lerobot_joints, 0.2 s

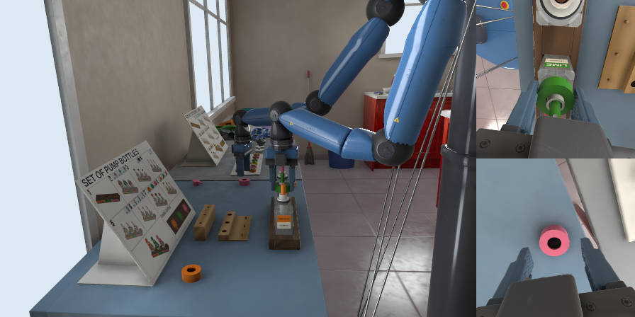R joints 20 29 56 0 -85 -5, 572 -393 59, 1 0 -100, -26 -97 0, 66. L joints -33 7 101 1 -108 115, 412 0 128, -1 -1 -100, 99 -13 -1, 46. Torso joints 831. Base. Camera 416 1052 499, 12 -96 -26, -99 -11 -5
{"right_j1.pos": 19.9, "right_j2.pos": 29.0, "right_j3.pos": 56.3, "right_j4.pos": 0.1, "right_j5.pos": -85.0, "right_j6.pos": -5.0, "right_grip.pos": 71, "left_j1.pos": -32.7, "left_j2.pos": 7.2, "left_j3.pos": 100.7, "left_j4.pos": 0.8, "left_j5.pos": -108.0, "left_j6.pos": 115.5, "left_grip.pos": 49, "t1.pos": 830.7, "forward.pos": 0.0, "left.pos": 0.0, "turn_left.pos": 0.0}

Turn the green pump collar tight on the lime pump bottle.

{"right_j1.pos": 19.9, "right_j2.pos": 29.0, "right_j3.pos": 56.3, "right_j4.pos": 0.1, "right_j5.pos": -85.0, "right_j6.pos": -5.0, "right_grip.pos": 71, "left_j1.pos": -32.6, "left_j2.pos": 7.2, "left_j3.pos": 100.6, "left_j4.pos": 0.8, "left_j5.pos": -107.9, "left_j6.pos": 120.5, "left_grip.pos": 34, "t1.pos": 830.7, "forward.pos": 0.1, "left.pos": 0.0, "turn_left.pos": 0.0}
